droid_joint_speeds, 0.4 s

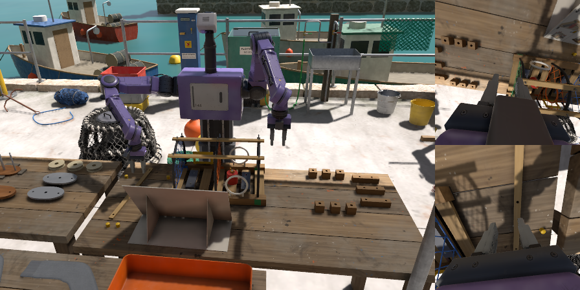R joints 121 72 35 120 65 74 21, 407 -328 118, 0 0 -100, 4 -100 0, 44. L joints 159 1 -16 101 24 -69 1, 489 350 347, 0 0 -100, 0 -100 0, 38. Torso joints 831. Base. Camera 1839 289 1033, -88 -13 -46, -13 99 -2

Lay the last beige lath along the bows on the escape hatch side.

[-0.28, -0.04, -0.02, -0.20, 0.03, -0.32, 0.24, 0.53, 0.00, 0.00, 0.00, 0.00, 0.00, 0.00, 0.00, 0.60, 0.000, 0.000, 0.000, 0.000]
